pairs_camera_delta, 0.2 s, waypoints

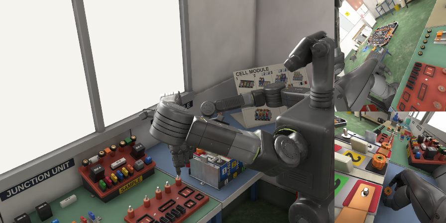R 151 209 1580, 23 95 20, -82 30 -49, 23, tips 15 20 124, 15 73 126, 7 44 74, -10 40 66, -21 39 59. L 33 188 1198, 8 91 41, -17 -40 90, 20, tips 15 -22 124, 15 -71 126, 7 -43 74, -10 -40 66, -22 -39 59. Base. Camera 1724, -8 -91 -41

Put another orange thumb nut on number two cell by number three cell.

R: position x=+0 y=+0 z=+0 grip=-16 thumb thumb_x=+0 thumb_y=+11 thumb_z=+0 index index_x=+1 index_y=-12 index_z=+0 middle middle_x=+0 middle_y=+0 middle_z=+0 ring ring_x=+0 ring_y=+0 ring_z=+0 little little_x=+0 little_y=+0 little_z=+0 | L: position x=+0 y=+0 z=+0 grip=+1 thumb thumb_x=+0 thumb_y=+0 thumb_z=+0 index index_x=+0 index_y=+0 index_z=+0 middle middle_x=+0 middle_y=+0 middle_z=+0 ring ring_x=+0 ring_y=+0 ring_z=+0 little little_x=+1 little_y=+0 little_z=-1 | base forward=+0 left=+0 turn_left=+0.0
